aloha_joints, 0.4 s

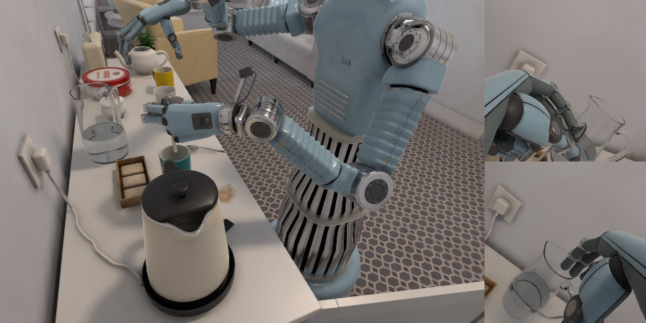R joints 59 56 -21 118 48 -98 49, 570 -181 663, 0 0 -100, 100 0 0, 108, tips 16 23 126, 25 155 127, 7 155 127, -11 156 122, -28 156 103. L joints 26 20 -9 114 45 -51 65, 575 -3 593, 0 -96 -30, -100 0 0, 22, tips 16 -71 128, 25 -110 127, 7 -108 127, -10 -64 58, -22 -63 51. Torso joints 385. Camera 657 616 902, -33 -73 -60, -92 38 4
[0.453, 0.353, -0.159, 1.995, 0.781, -0.883, 1.133, 0.20, 0.016, -0.071, 0.128, 0.025, -0.110, 0.127, 0.007, -0.108, 0.127, -0.010, -0.064, 0.058, -0.022, -0.063, 0.051, 1.023, 0.981, -0.360, 2.066, 0.831, -1.704, 0.859, 1.00, 0.016, 0.023, 0.126, 0.025, 0.155, 0.127, 0.007, 0.155, 0.127, -0.011, 0.156, 0.122, -0.028, 0.156, 0.103, 0.385]

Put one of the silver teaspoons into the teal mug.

[0.372, 0.366, -0.197, 1.911, 0.854, -0.739, 1.003, 0.06, 0.016, -0.079, 0.125, 0.025, -0.105, 0.126, 0.007, -0.103, 0.125, -0.010, -0.064, 0.059, -0.021, -0.063, 0.051, 1.023, 0.981, -0.360, 2.066, 0.831, -1.704, 0.859, 1.00, 0.016, 0.023, 0.126, 0.025, 0.155, 0.127, 0.007, 0.155, 0.127, -0.011, 0.156, 0.122, -0.028, 0.156, 0.103, 0.385]
